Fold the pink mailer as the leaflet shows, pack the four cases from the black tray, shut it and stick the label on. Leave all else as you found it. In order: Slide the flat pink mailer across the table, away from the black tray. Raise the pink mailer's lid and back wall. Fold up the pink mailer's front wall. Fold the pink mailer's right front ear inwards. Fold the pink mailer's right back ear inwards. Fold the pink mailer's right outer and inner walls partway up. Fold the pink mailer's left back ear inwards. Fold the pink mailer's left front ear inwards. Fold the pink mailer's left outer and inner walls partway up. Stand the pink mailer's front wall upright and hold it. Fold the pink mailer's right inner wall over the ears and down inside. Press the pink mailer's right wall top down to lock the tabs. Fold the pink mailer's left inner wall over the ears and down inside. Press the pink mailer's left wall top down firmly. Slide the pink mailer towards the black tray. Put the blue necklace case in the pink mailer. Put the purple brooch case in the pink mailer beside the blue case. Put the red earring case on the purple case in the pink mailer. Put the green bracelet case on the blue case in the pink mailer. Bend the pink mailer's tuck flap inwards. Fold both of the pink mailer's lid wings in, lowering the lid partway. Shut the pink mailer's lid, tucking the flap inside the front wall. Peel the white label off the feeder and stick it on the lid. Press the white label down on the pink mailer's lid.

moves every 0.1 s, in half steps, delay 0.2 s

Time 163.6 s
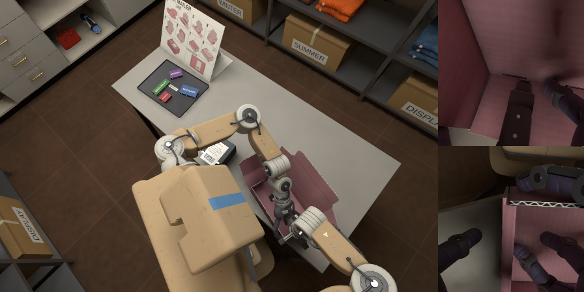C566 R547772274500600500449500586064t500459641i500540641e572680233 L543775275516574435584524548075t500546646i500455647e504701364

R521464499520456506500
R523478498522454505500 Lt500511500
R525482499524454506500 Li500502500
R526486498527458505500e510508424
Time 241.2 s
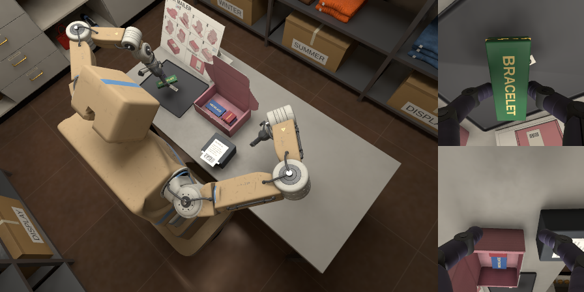C566 R519745368475594524431500428064t500459646i500540647e531668297 L408761462519598507467500594034t500524646i500474646e342678456

L549484484501556499500
L549484484500556500500
L549486484500556500500
L549486484501556499500
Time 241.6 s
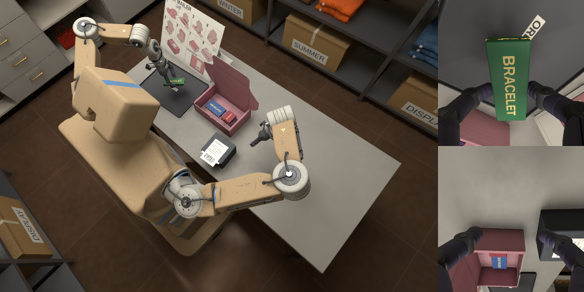C566 R519745368475594524431500428064t500459646i500540647e531669297 L419759459521598498508500600034t500524646i500474646e351675457

L547486486500556497500
L547486486500554500500
L553488477500550500500e575480487
L563490465501540499500e580484482
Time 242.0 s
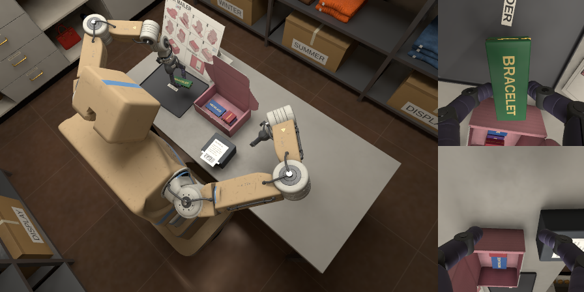C566 R519745368475594524431500428064t500459646i500540647e531669297 L429756456519598490548500588034t500524646i500474646e362673457

L571492450501526499500
L577494436
L580498430
L581498429
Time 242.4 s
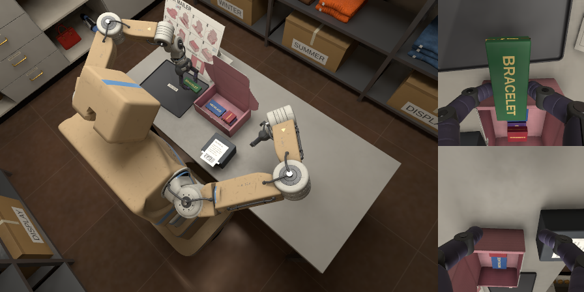C566 R519745368475594524431500428064t500459646i500540647e531669297 L444755447515598486569500572034t500524646i500474646e378670454

L580504430
L580516433
L561542448
L535574473
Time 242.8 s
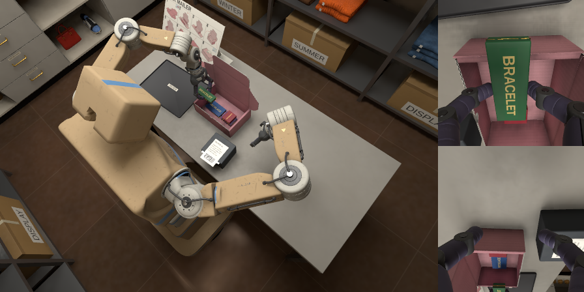C566 R519745368475594524431500428064t500459646i500540647e531669297 L462756432515598486569500573034t500524646i500474646e396671446

L513578490
L500550500
L496522501
L497508500
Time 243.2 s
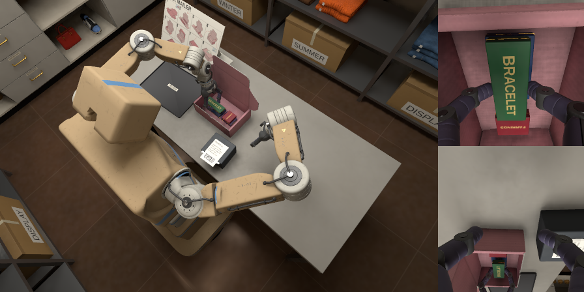C566 R519745368475594524431500428064t500459646i500540647e531669297 L469770427515598486569500573034t500524646i500474646e407680440

L496504498
hold
hold
hold
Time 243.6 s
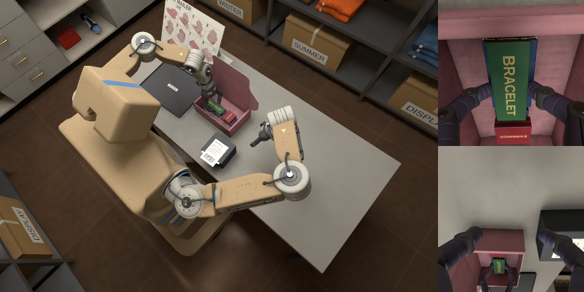C566 R519745368475594524431500428064t500459646i500540647e531669297 L469773427515598486569500573034t500524646i500474646e407683440

hold
hold
L494498503
hold
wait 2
